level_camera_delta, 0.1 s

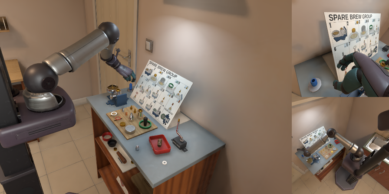R -83 576 1255, 16 90 40, 93 0 -36, 36, tips 15 21 124, 24 72 125, 6 72 125, -10 41 65, -22 39 59. Base. Camera 713, 3 49 87, 100 -6 0

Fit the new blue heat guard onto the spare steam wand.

R493541552512499496499t500499500i500500500r500500500l501500499 B500500500
